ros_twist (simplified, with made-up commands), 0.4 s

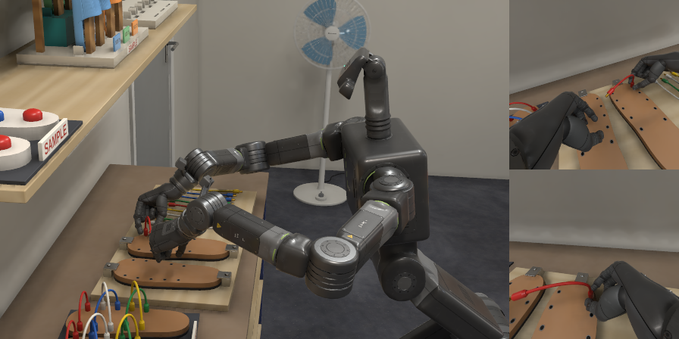R 642 22 53, 16 57 -81, 96 -28 0, 7, tips 16 32 123, 16 63 125, 7 45 63, -10 43 56, -22 42 51. L 568 205 86, -7 -46 -88, -99 15 0, 10, tips 15 -29 125, 15 -64 126, 6 -44 75, -10 -41 66, -22 -39 59. Base. Camera 469 1746 911, -6 -93 -37, -100 5 3

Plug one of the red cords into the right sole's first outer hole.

right_twist: {linear: {x: 0.001, y: 0.003, z: 0.018}, angular: {x: -0.25, y: 0.07, z: 0.00}}
right_gripper: {position: 0.006}
right_thumb: {thumb_x: 0.000, thumb_y: 0.000, thumb_z: 0.000}
right_index: {index_x: 0.000, index_y: -0.003, index_z: 0.000}
right_middle: {middle_x: -0.002, middle_y: -0.004, middle_z: 0.018}
right_ring: {ring_x: 0.000, ring_y: -0.007, ring_z: 0.016}
right_little: {little_x: 0.003, little_y: -0.004, little_z: 0.016}
left_twist: {linear: {x: 0.000, y: 0.000, z: 0.000}, angular: {x: 0.00, y: 0.00, z: 0.00}}
left_gripper: {position: 0.010}
left_thumb: {thumb_x: 0.000, thumb_y: 0.000, thumb_z: 0.000}
left_index: {index_x: 0.000, index_y: 0.000, index_z: 0.000}
left_middle: {middle_x: 0.000, middle_y: 0.000, middle_z: 0.000}
left_ring: {ring_x: 0.000, ring_y: 0.000, ring_z: 0.000}
left_little: {little_x: 0.000, little_y: 0.000, little_z: 0.000}
cmd_vel: {linear: {x: 0.000, y: 0.000}, angular: {z: 0.000}}
